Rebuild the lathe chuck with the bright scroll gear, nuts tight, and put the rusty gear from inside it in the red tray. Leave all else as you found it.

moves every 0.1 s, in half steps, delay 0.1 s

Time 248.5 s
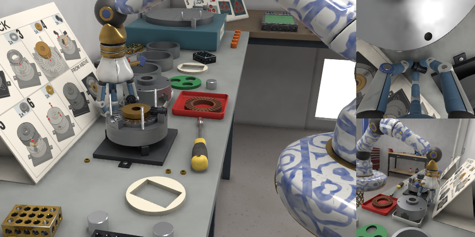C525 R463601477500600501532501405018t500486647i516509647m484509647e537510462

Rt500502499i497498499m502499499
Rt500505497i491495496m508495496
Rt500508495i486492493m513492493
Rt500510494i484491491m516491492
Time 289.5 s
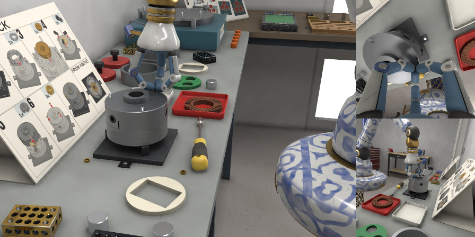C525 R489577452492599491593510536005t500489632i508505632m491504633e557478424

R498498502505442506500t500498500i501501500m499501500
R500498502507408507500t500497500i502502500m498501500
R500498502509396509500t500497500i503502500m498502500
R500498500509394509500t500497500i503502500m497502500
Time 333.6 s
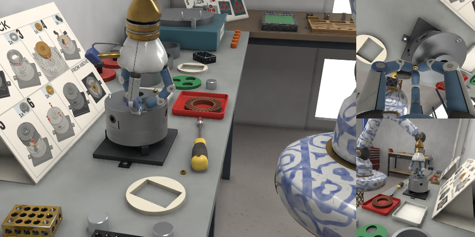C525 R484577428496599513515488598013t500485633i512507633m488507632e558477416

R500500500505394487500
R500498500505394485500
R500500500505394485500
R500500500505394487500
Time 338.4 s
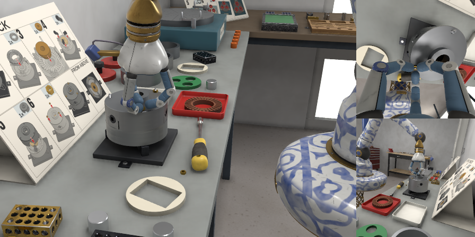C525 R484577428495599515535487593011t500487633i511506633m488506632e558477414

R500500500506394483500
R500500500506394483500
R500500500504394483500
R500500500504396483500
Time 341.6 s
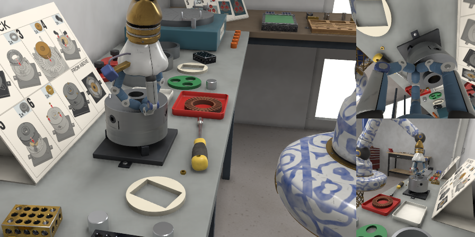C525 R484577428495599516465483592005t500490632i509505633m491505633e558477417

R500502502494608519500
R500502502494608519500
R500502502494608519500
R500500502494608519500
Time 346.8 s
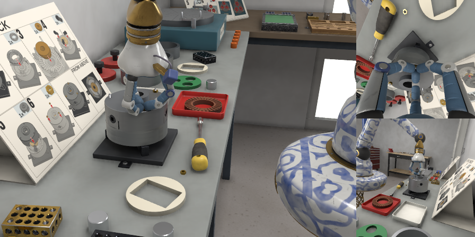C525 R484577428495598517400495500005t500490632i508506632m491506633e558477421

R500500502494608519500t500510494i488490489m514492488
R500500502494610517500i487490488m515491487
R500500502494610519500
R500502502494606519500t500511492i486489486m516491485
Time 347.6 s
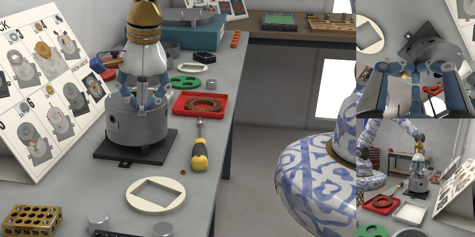C525 R484577428494599516502484599005t500490632i509506633m491506632e558477415

R500502502497560510500
R500502502497554508500t500514490i481488481m518489482
R500502502497548508500i481487480m519489482
R500502502499542508500t500515489i480487479m519488481
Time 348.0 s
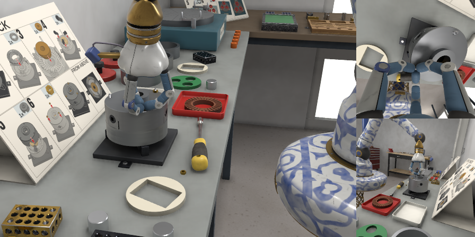C525 R484577428494598516550489586004t500490633i509505633m492505632e558477413

R500502502499534506500
R500502502498526504500t500516488i479487477m520488480
R500502502500516502500
hold
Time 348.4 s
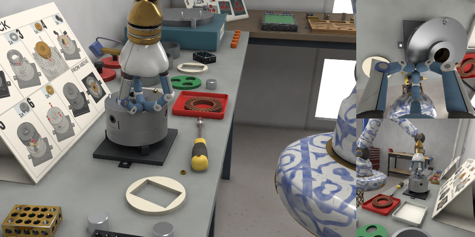C525 R484577428494598517566491575004t500490633i509505633m492505632e559477412

R500502502500500500500
hold
R500502502500502500500
R500502502500512502500
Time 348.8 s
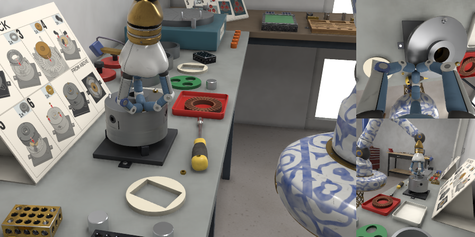C525 R484577428494598517567492574004t500490633i509505633m492505632e558477412

R500502502498524504500
R500502502498528504500
R500502502498524504500
R500502502500514502500
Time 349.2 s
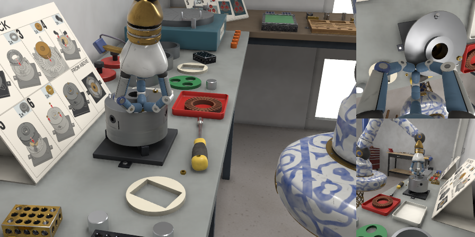C525 R484577428494598517579494561005t500490633i509505633m492505632e558477411

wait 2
R498500502
Rt500513491i482490483m516490486
Rt500504497i493496495m506496496
Rt500499500i501500500m499500500
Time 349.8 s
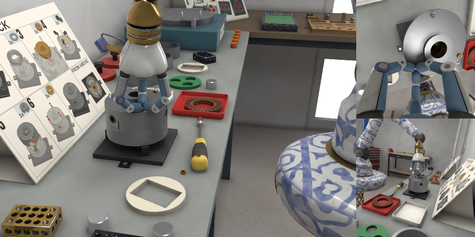C525 R484577428494598517581495558005t500490633i509505633m492505632e558477411

Rt500498500i501501500m499501500
Rt500498500i502501500m498501500
R500500500t500497500i503502500m498502500
Rt500494500i506503500m495503500
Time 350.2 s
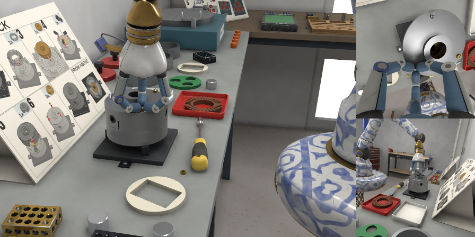C525 R484578429494598517581495558008t500488633i510506633m490506632e558477411

Rt500495500i504503500m496502500
Rt500497500
hold
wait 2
R500488500
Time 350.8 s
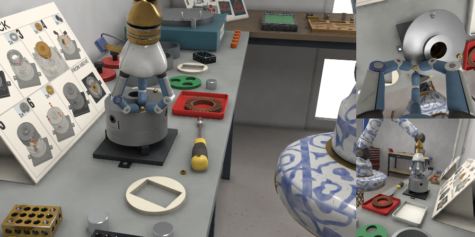C525 R484577428494598517581495558018t500483633i515509633m486508632e558477411

R502476500500494500500i501500499m499501500
R513470491497464494500
R528470481497432488500
R541486472496414484500
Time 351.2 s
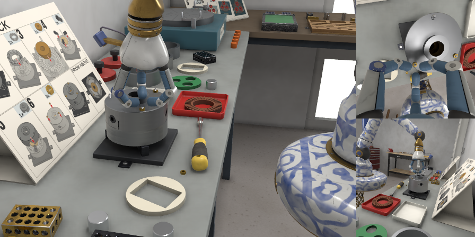C525 R485573427494599516573494568019t500482633i515509632m485509632e561476412

R551506463496408484500
R554526460497406486500
R554540460495404488500
R545550469495404488500
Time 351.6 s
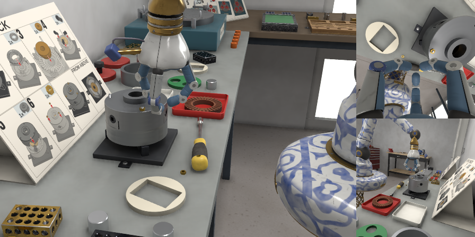C525 R496574420496599510512491599019t500482633i515509632m485509632e569473414

R532558479495406490500
R521566486493408493500
R511570493493410493500
R506558497493428495500
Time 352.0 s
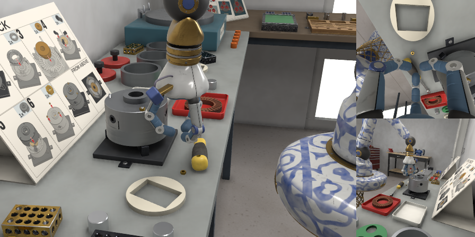C525 R504587414498600503443496582020t500482633i515509632m485509632e567473415

R502542500496452498500
R502520500498476500500
R500504500
hold
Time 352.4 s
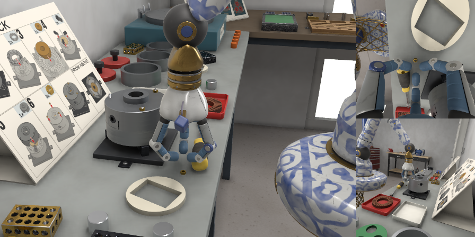C525 R504597414500600500415500553020t500482633i515509632m485509632e560476416

hold
R500500500
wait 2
R502522500500498500500
R502542500
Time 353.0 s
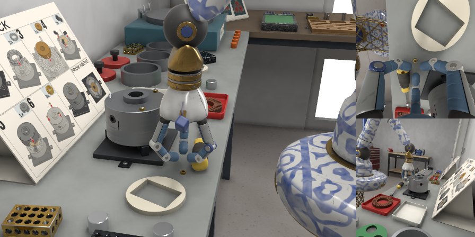C525 R504597414500600500415500553020t500482633i515509632m485509632e560476417

R500540498
R502528500
R502514500
hold
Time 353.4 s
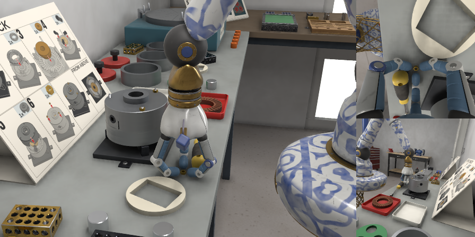C525 R505605413501600500415501553020t500482633i515509632m485509632e554479416

hold
Rt500503499i498499500m502498500
Rt500506499i496498500m504497500
Rt500505500
Rt500504500i496498500m504498500
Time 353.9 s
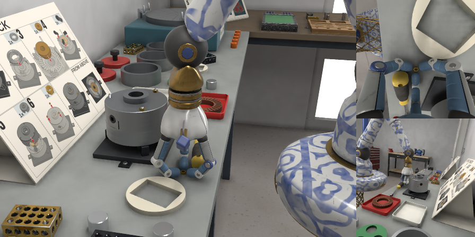C525 R505605413500600500415500553015t500485632i514508632m486508632e554479416

Rt500504500i496498500m504498500
Rt500504500i496498500m504498500
Rt500504500i496498500m504497500
Rt500500499i499499499m501499499
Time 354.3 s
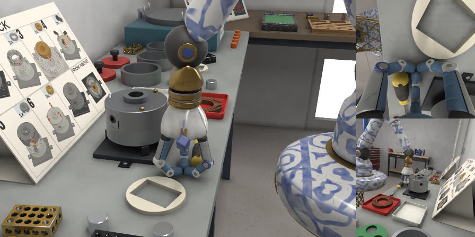C525 R505605413500600500415500553006t500490633i510506633m491506633e554479416

Rt500502497i496497496m504497496
hold
Rt500503498i496498497
Ri495498497m505498497
Rt500504498i494497496m506497496
Rt500505497
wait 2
R500494500
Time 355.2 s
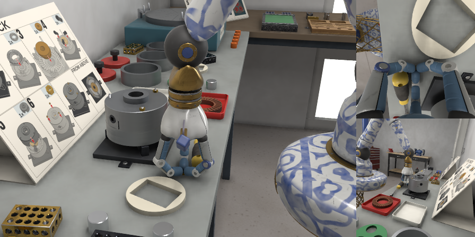C525 R505605413500600500415500553005t500490632i509505632m491505632e554479416

R500482500500496500500
R500458500500474500500i493496495m507496495
R500436500500448500500
R498416500500428500500
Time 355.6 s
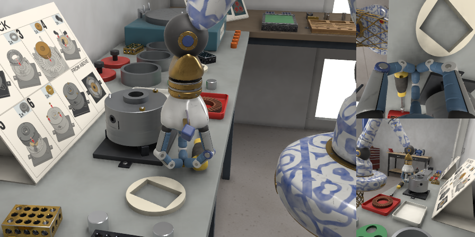C525 R505598413500600500408500540005t500490632i509505632m491505632e558477417

R496402502500414500500
R489400509500404500500
R476410519500398500500
R457430532502394500500
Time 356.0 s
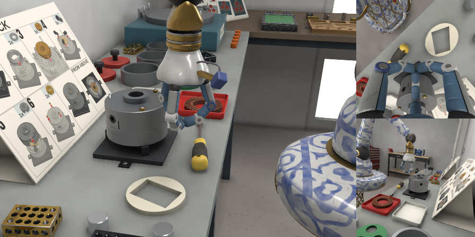C525 R503577415499600500404499474005t500490632i509505632m491505632e571472418

R442450546502394500500
R427472558502400500500
R420490564502404500500
R416500565502406500500
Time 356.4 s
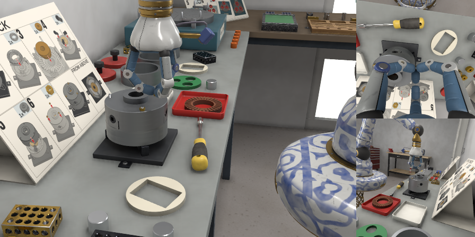C525 R487568427500600500458500409005t500490632i509505632m491505632e562476424

R416502567502406502500
R422506562500402502500
R431514555500402502500
R446528544500418502500
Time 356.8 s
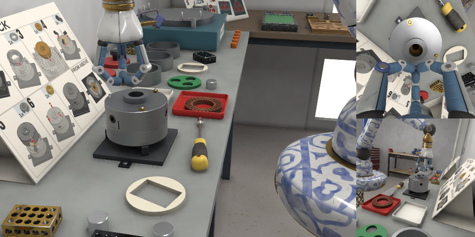C525 R472568439501600500522499402005t500490632i509505632m491505632e551483432

R463538530502442502500
R480532516502470504500
R494520505
hold
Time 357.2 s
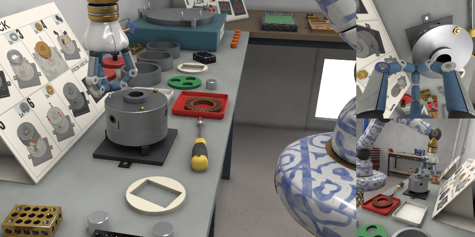C525 R465574445500600500556500417005t500490632i509505632m491505632e543490439

R500502500500500500500
hold
hold
R498504500
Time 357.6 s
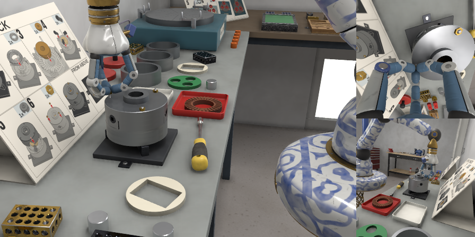C525 R465575445500600500556500417005t500490632i509505632m491505632e542490439

R498506500500500502500
hold
R500500500
hold
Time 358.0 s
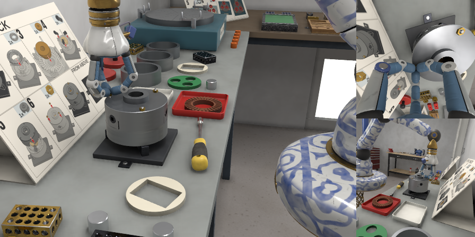C525 R465576445500600500556500417005t500491632i510505633m491505632e542490439

hold
R500502500
R500504500500508498500
R500504500499546492500
R500506500499586488500
R500506500501604490500
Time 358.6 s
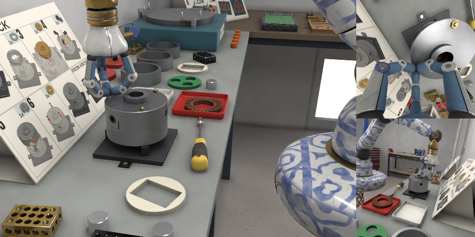C525 R465576445503600500534499406005t500491632i510505633m491505632e541491438

R500506500503606494500
R500504500506606497500
R500504498508606497500
R500504498508608497500
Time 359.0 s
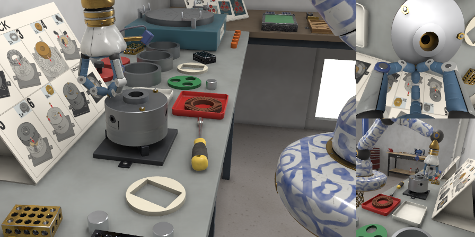C525 R465576445506600499456502410005t500490632i510505632m491505632e538492434

R500504500506608497500
R500504500506606497500
R498504500506606497500
R498504500508606497500
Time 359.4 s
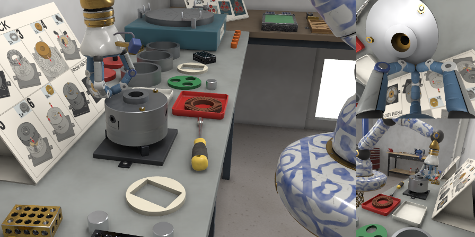C525 R465576445507600499405506471005t500490632i510505632m491505632e537492429

R498504500508606497500
R498504500508608497500
R498504500508608497500
R498504500508606497500
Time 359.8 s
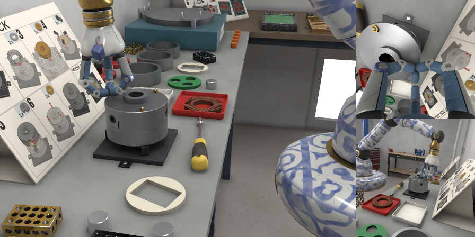C525 R466576445508600499414507550005t500490632i510505632m491504632e536493425

R498504500508606499500
R498504500508606499500
R498504500508606497500
R498504502508606497500
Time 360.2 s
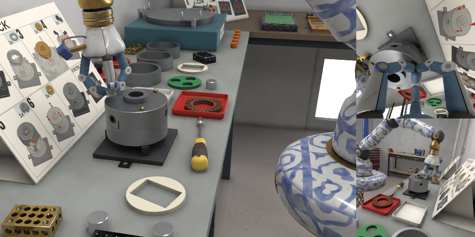C525 R466576445508600498476504597005t500490632i509505632m491505632e534494421

R498504502508608497500
R498504502510608497500
R498504502510606497500
R498504502510606499500
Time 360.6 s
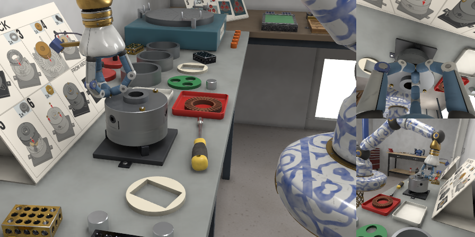C525 R465577445509600498554497584005t500490632i509505632m491505632e532495416

R498502502510600499500
R500502502506562499500
hold
hold
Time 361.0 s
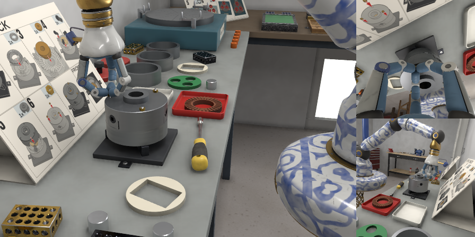C525 R465577445508600498591493541005t500491632i509505632m491505633e531496412

hold
R500502502500494498500t500502499i497498498m504498498
R500500502498480498500t500499500i499500500m501500500
R500500502496444500500i501500500m499501500
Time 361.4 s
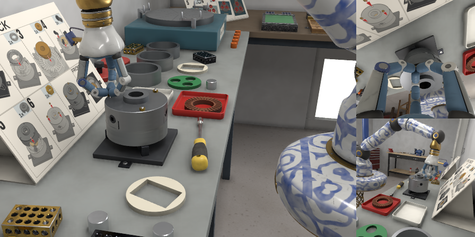C525 R465577445509600498589493544005t500490632i509505632m491505633e531497412

R500500502492410501500t500498500i502501500m498501500
R500498502490396501500t500497500i503502500m498502500
R500498500490394503500t500497500i503502500m497502500
R500498500490394503500t500497500
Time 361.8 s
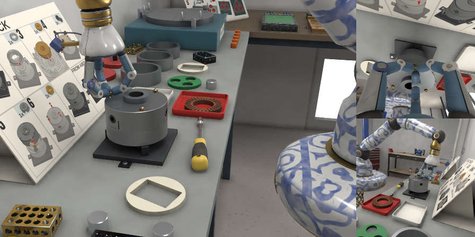C525 R465576445509600498542498591010t500488632i511507632m489507633e532495416

R500500500492394501500i502501500
R500500500492394501500
R500500500490394501500
R500500500490394501500
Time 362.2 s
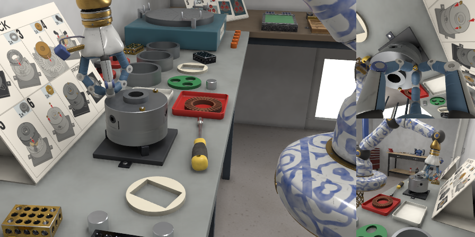C525 R465576445509600499462505592014t500485632i513508632m487508633e534494421

R500500500490394503500
R500500498490394503500
R500500500490394501500
R500500500492394501500
